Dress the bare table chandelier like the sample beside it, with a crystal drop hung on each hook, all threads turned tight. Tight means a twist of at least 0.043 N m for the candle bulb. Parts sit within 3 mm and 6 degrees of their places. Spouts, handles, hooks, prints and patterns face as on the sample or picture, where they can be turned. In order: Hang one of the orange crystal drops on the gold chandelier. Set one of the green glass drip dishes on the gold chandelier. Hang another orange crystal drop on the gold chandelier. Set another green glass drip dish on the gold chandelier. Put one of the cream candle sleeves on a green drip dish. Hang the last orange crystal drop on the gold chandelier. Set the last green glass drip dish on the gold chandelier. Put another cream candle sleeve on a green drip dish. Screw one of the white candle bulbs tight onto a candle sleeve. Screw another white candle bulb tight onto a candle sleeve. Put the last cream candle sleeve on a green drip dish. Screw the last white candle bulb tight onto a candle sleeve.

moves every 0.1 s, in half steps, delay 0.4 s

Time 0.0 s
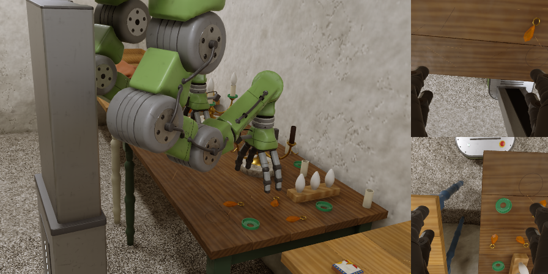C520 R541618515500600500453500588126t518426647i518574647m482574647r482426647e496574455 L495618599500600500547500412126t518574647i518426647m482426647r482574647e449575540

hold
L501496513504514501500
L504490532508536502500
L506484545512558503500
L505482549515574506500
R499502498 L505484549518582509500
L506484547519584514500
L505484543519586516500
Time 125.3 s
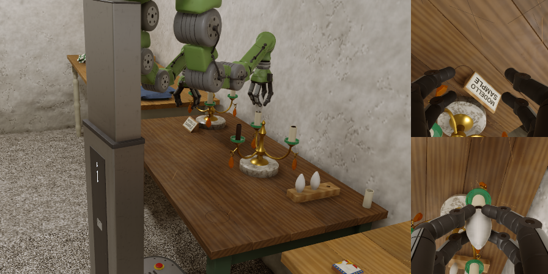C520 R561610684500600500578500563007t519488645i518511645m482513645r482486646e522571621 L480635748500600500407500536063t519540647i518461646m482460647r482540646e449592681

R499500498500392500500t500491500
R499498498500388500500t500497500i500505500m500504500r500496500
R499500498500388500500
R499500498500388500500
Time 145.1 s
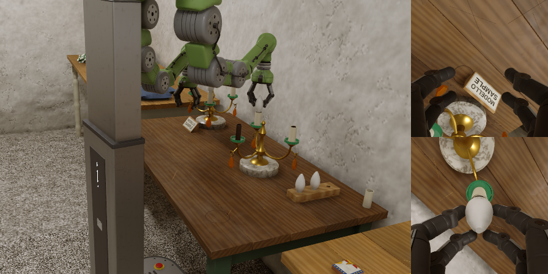C520 R562612688500600500407500538029t518478646i518523646m482512643r482489643e524570624 L480635748500600500407500536063t519540647i518461646m482460647r482540646e449593681

R504500485500596500500
R500500484500596500500
R499500483500596500500
R496502484500596500500
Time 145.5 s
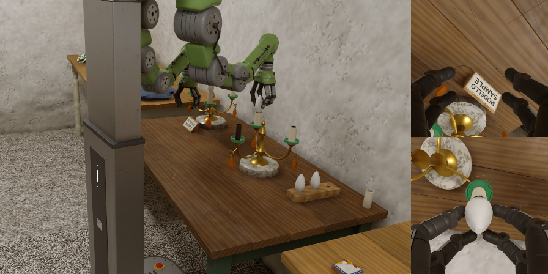C520 R565612686500600500455500589029t518477646i518522646m482512643r482489643e525573623 L480635748500600500407500536063t519540647i518461646m482460647r482540646e449593681

R496502484500596500500
R494500486500586500500
R493500490500572500500
R494502492500548500500t501507498i500491498m500501501r500498501
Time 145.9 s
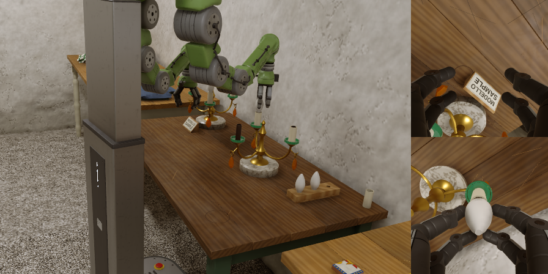C520 R565612682500600500525500597029t518477647i518522646m482512643r482489643e525577622 L480635748500600500407500536063t519540647i518461646m482460647r482540646e449593681

R497502495500522500500t501508498i500491498m500500501r500499501
Rt501508497i499490497r500501500
Rr500501499
Rm500499499
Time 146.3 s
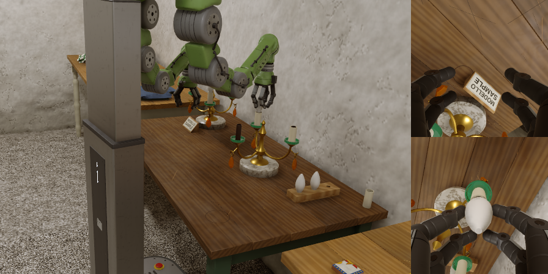C520 R564612680500600500575500566029t518477647i518522646m482512643r482489643e524578620 L480635748500600500407500536063t519540647i518461646m482460647r482540646e449593681

R497500497500506500500
R497500497500516500500
R495500496500524500500
R495500496500526500500
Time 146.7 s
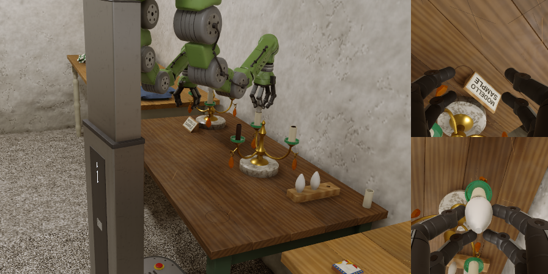C520 R564612680500600500578500562029t518477646i518522646m482511644r482489643e524578620 L480635748500600500407500536063t519540647i518461646m482460647r482540646e449593681

R497500497500522500500
hold
hold
hold
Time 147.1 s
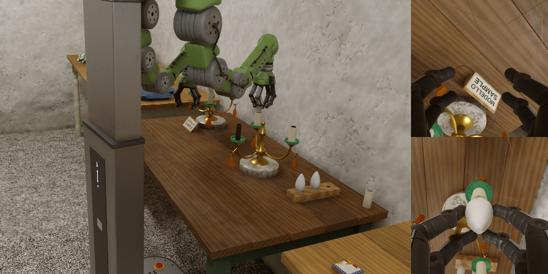C520 R563612680500600500586500550029t518477646i518523646m482511643r482489643e524578620 L480635748500600500407500536063t519540647i518461646m482460647r482540646e449593681

R499500498t500504499i500495499
R498496499500502500500t499500500i500499500
R498470499t500499500i500501500m500501500r500499500
R504440493500498500500t500498500i500502500m500502500r500498500
R525424472500488500500t500498500i500502500m500503500r500497500
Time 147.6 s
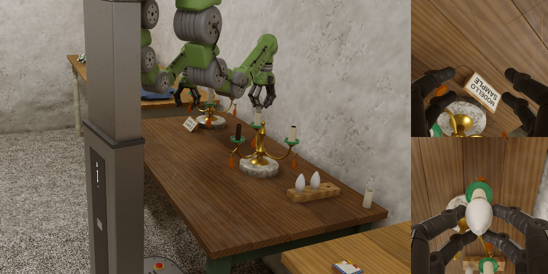C520 R562612680500600500589500546029t518477646i518523646m482511643r482489643e523577620 L480635748500600500407500536063t519540647i518461646m482460647r482540646e449593681

R546432446500474500500t500493500i500507500m500514502r500487502
R567468423500462500500t500488500i500512500m500520503r500480503e516442450 Le500502500
R580508406500452500500i500510500m500520503r500481503
R582530398500444500500t500495501r500487502
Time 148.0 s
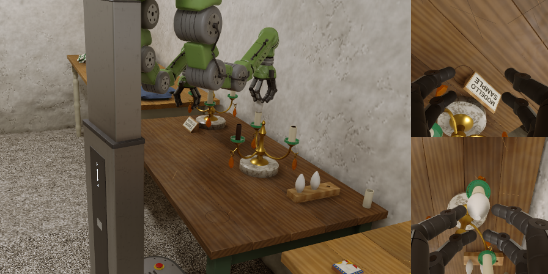C520 R565601678500600500587500549033t518475646i518524646m482512643r482487643e524567619 L480635748500600500407500537063t519540647i518461646m482460647r482540646e449593681

R578538397500438500500m500507501r500493501
R576538397501434498500
R573538394501432498500
R570536391499432498500
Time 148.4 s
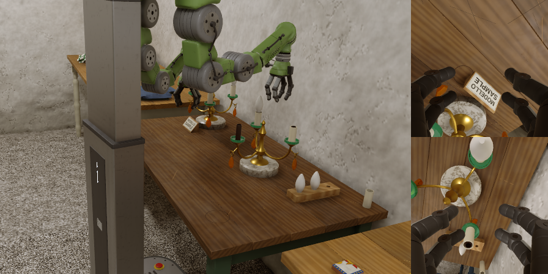C520 R583601656499600500560500580055t518464647i518535647m482534646r482467646e529561608 L480635748500600500407500536063t519540647i518461646m482460647r482540646e449593681

R568538390499430498500
R559548392498432499500
R546562393498434499500
R528578400501438498500
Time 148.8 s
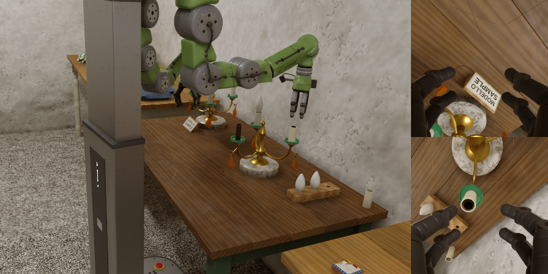C520 R597609636500600501520499598055t518465647i518535647m482535647r482465647e533563597 L480635748500600500407500536063t519540647i518461646m482460647r482540646e449593681

R511592408501444498500
R501600423499452498500
R496600439499462498500
R496580463501476498500
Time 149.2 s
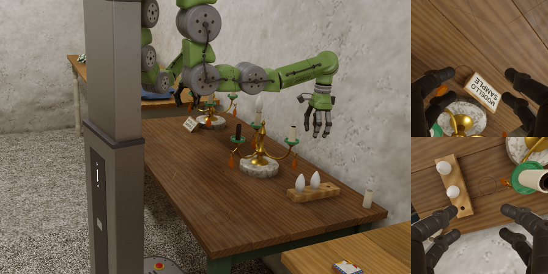C520 R608625611499600501466499594055t518465647i518535647m482535647r482465647e536567588 L480635748500600500407500536063t519540647i518461646m482460647r482540646e449593681

R496554484501488498500
R497528495
hold
hold
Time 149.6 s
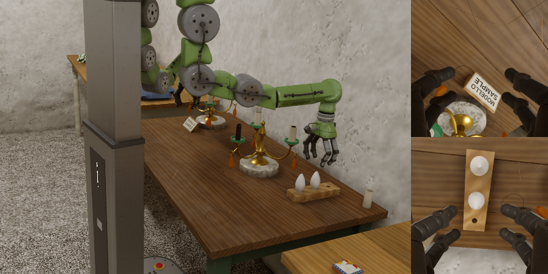C520 R608642600499600501445499583055t518465647i518535647m482535647r482465647e534575582 L480635748500600500407500536063t519540647i518461646m482460647r482540646e449593681

hold
hold
hold
R499500502
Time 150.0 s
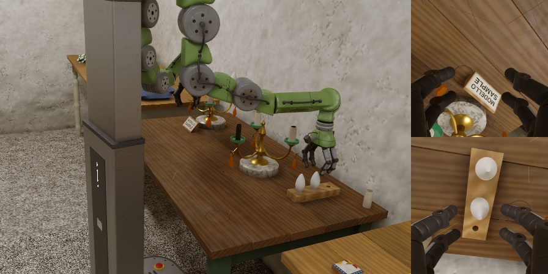C520 R608646599500600501443500582055t518465647i518535647m482535647r482465647e533577582 L480635748500600500407500536063t519540647i518461646m482460647r482540646e449593681

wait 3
R498516499t500506499i500495500m500495500r500505500e500516500 Le501512502
R496534499
R497550497t500506500i500495500m500495500r500505500
R501552498t500505500i500495500m500495500r500505500
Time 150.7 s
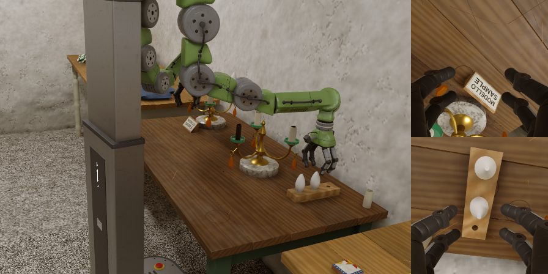C520 R608646600500600500443500582055t518465647i518535647m482535647r482465647e533577582 L480635748500600500407500536063t519540647i518461646m482460647r482540646e449593681

R497546497t500505500i500495500m500495500r500505500
R498530499498500499500t500505500i500495500m500495500r500505500
R498516499t500505500i500495500m500495500r500505500
Rt500505500i500495500m500495500r500505500
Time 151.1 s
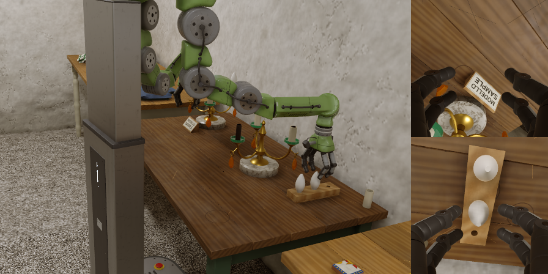C520 R608654600500600500443500582044t518471647i518531647m482531647r482469647e534581582 L480635748500600500407500536063t519540647i518461646m482460647r482540646e449595681

Rt500505500i500495500m500495500r500505500
Rt500505500i500495500m500495500r500505500
Rt500505500i500495500m500495500r500505500
Rt500505500i500495500m500495500r500505500
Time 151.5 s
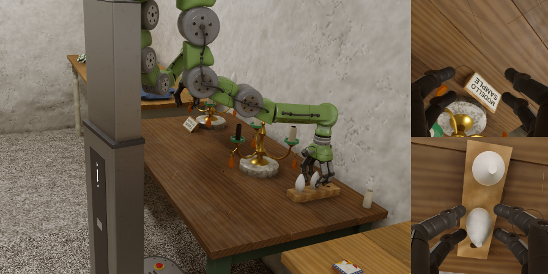C520 R608660600500600499443500582030t518478647i518524647m482524647r482476647e535582582 L480635748500600500407500536063t519540647i518461646m482460647r482540646e449595681

Rt500505500i500495500m500495500r500505500
Rt500505500i500495500m500495500r500505500
Rt501500500i500495500m500497500r500505500
Rt500499500i500500499m500500499r500503500
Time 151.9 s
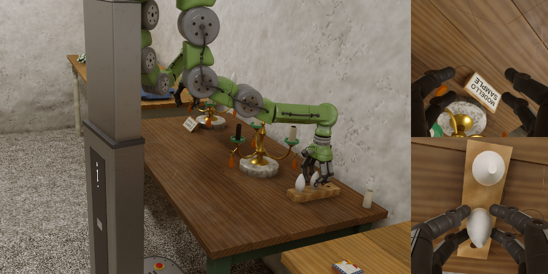C520 R608659600500600499443500582020t518483647i518519647m482519647r482481647e534582582 L480635748500600500407500536063t519540647i518461646m482460647r482540646e449595681

Rt500504498i500495498m500494498r500505498
Rt500509497i500490496m500489496r500510496
Rt500508497
hold
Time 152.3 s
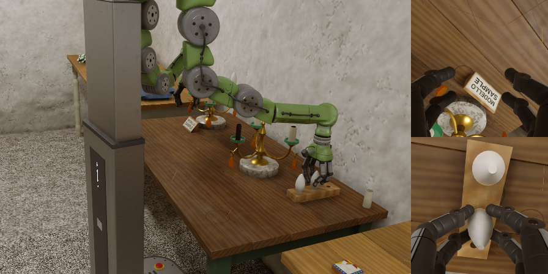C520 R608659600500600499443500582014t519486647i518516647m482516647r482485647e534582582 L480635748500600500407500536063t519540647i518461646m482460647r482540646e449595681

Ri500491497
hold
hold
R499488498
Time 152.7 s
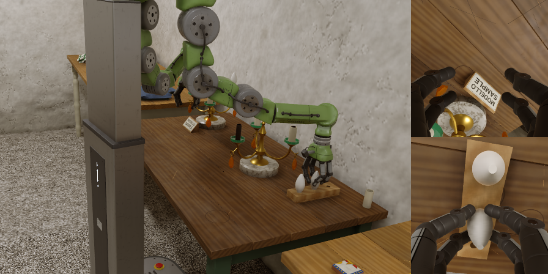C520 R608659600500600499443500582010t519488646i518514646m482514646r482487646e534582582 L480635748500600500407500536063t519540647i518461646m482460647r482540646e449595681

R498472499500496500500
R495448503500482500500
R493430509502464501500
R491424518502440501500
R487426523500420500500t499507497i500490496m500489496r500510496
R485434525498410499500t499508497i500488495m500488495r500512495
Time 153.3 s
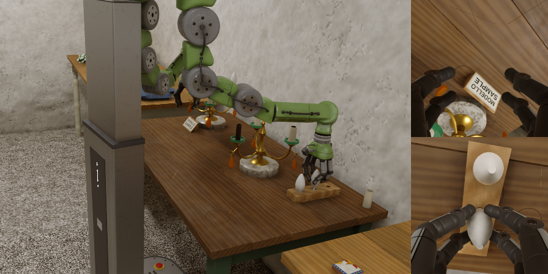C520 R608655600500600499441500581010t519488646i518514646m482514646r482487646e533581582 L480635748500600500407500536063t519540647i518461646m482460647r482540646e449595681

R487440525499408502500t499509497m500487495e495458509 Le500502500
R487444525499410502500e499456510 Le500504500
R487448523500410500500
R487452523500408500500
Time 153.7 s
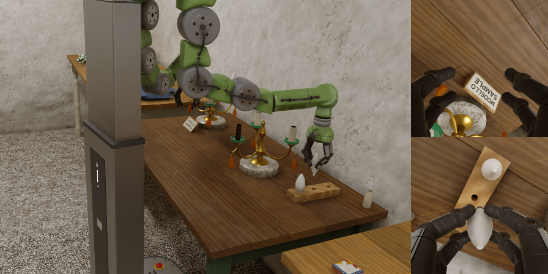C520 R606639604501600500410501544009t519488646i518513646m482514646r482487646e531574583 L480635748500600500407500536063t519540647i518461646m482460647r482540646e449595681

R487452523500408500500
R487452523499410502500e499484510
R487454523499410502500e501492511
R486456527500410500500e499490510
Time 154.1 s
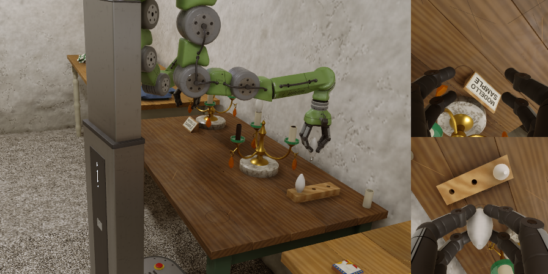C520 R603627610501600500403501477008t519489646i518513646m482513646r482487646e530566585 L480635748500600500407500537063t519540647i518461646m482460647r482540646e449595681

R486456529500410500500e499490512
R483456531500408500500e501490513
R482458534500410500500e502488515
R481462540500410500500e501488517
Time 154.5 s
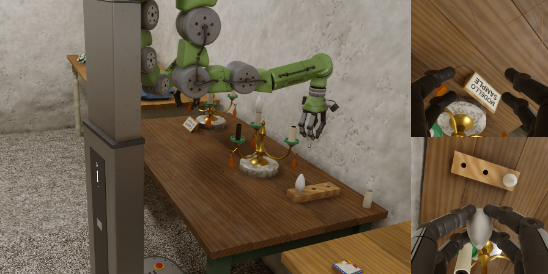C520 R601617615500600500439500421008t519489646i518513646m482513646r482487646e529563587 L480635748500600500407500536063t519540647i518461646m482460647r482540646e449595681

R477464546499410502500e501484519
R472470557501410502500
R470478562502414501500
R474498549500434500500e495498519
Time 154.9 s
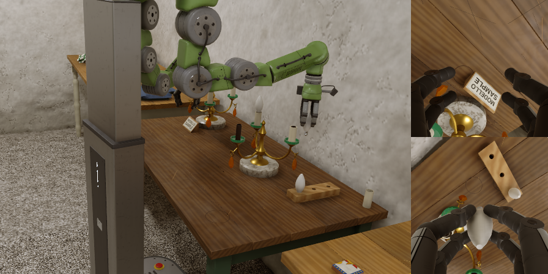C520 R597608623501600500503500400008t519489646i518513646m482513646r482487646e529561591 L480635748500600500407500536063t519540647i518461646m482460647r482540646e449595681

R483512531500458500500e496516513 Le498496499
R492516514502478501500e498514506
Rt499506497i500492497m500492497r500507498
R497502497
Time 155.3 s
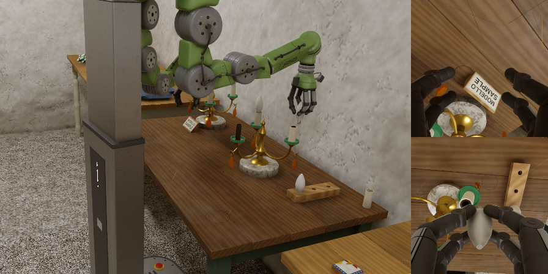C520 R592602635500600500563500422008t519489646i518513646m482513646r482487646e528557595 L480635748500600500407500536063t519540647i518461646m482460647r482540646e449595681

hold
R499500498 Le501512504
R499508498
R497514497
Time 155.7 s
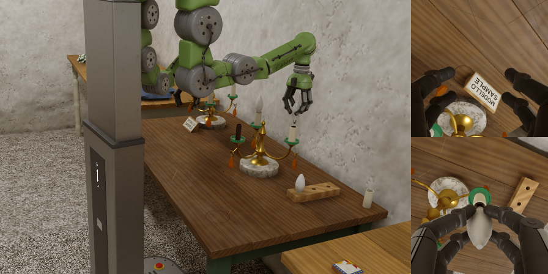C520 R590604638500600500573500432009t519488646i518513646m482513646r482487646e528559596 L480635748500600500407500536063t519540647i518461646m482460647r482540646e449595681

R497514497
R497518497
R499518498
R498518499
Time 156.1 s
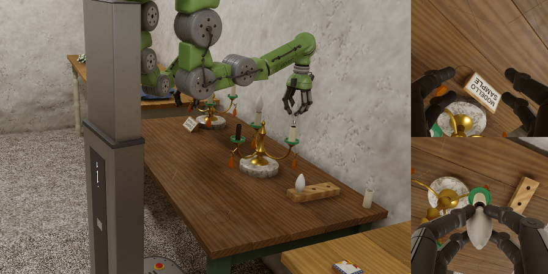C520 R590605638500600500573500432009t519488646i518513646m482513646r482487646e528561596 L480635748500600500407500536063t519540647i518461646m482460647r482540646e449596682

R498512499
hold
Rt499507497i501490496m501490496
Rt499508497i501489496m501489496r501509497
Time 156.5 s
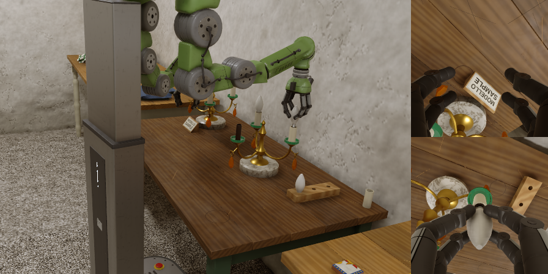C520 R590609638500600500573500432009t519488646i518513646m482513646r482487646e527563596 L480635748500600500407500536063t519540647i518461646m482460647r482540646e449596682

R497502497500504500500t499509496i501488495m501488495r501510496
R497502497500524500500
R499500498500552500500i501488495r501510496
R499500498500580500500
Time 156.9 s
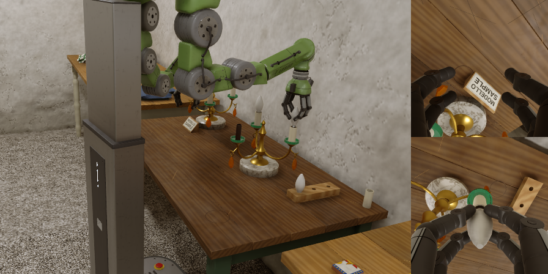C520 R590610638500600500573500431009t519488646i518513646m482513646r482488646e527563596 L480635748500600500407500536063t519540647i518461646m482460647r482540646e449596682

R499500498500598500500
R499500498500606500500
R499500498500608500500
R499500498500608500500
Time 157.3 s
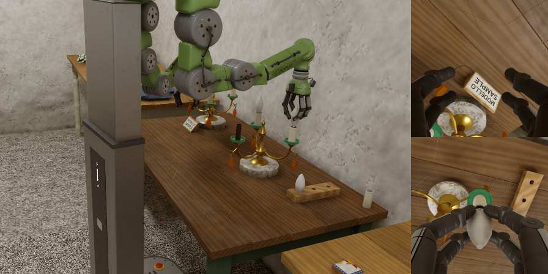C520 R590610638500600500544500410008t519488646i518513646m482513646r482488646e528565596 L480635748500600500407500536063t519540647i518461646m482460647r482540646e449596682

R499500498500610500500e501512502
R499502498500610500500e500502500
R497502497500608500500e498498499
R497500497500608500500e500500500
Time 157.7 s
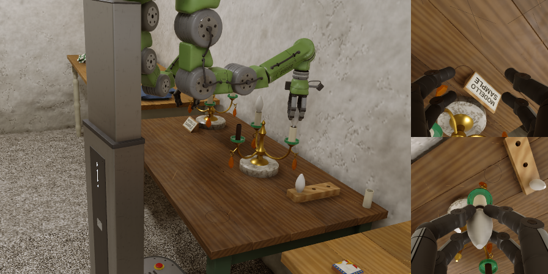C520 R590610638500600500476500403008t519488646i518513646m482513646r482488646e529569597 L480635748500600500407500536063t519540647i518461646m482460647r482540646e449596682

R498500499500608500500e500500500
R498500499500608500500e500500500
R499500498500608500500e500500500
R499502498500608500500e500498500
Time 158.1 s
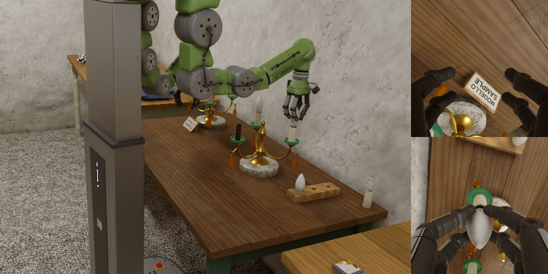C520 R590610638500600500412500452008t519488646i518513646m482512646r482487646e529570597 L480635748500600500407500536063t519540647i518461646m482460647r482540646e449596682

R499502498499608502500e500498500
R497500497499608502500e502502501
R499500498500610500500e500504500
R499502498500608500500e498500499
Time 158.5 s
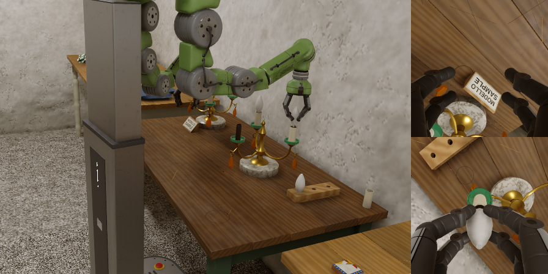C520 R590610638500600500405500530008t519488646i518513646m482513646r482488646e529570597 L480635748500600500407500536063t519540647i518461646m482460647r482540646e449596682

R497500497500608500500e500500500
R499500498500608500500e500500500
R499502498502608501500i501489496m501489496r501509497e500500500
R497502497502610501500e499500498
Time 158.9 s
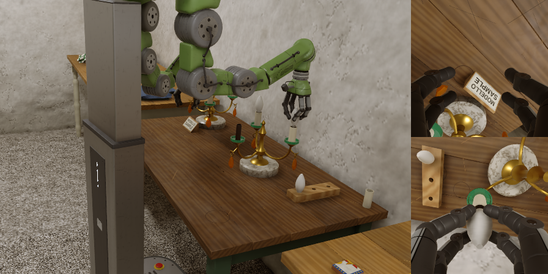C520 R590610638500600500457500590008t519488646i518513646m482513646r482488646e529570597 L480635748500600500407500536063t519540647i518461646m482460647r482540646e449596682

R497502497500608500500e500502500
R498502499500608500500e500502500
R498502499500606500500e500500500
R499502498500592500500
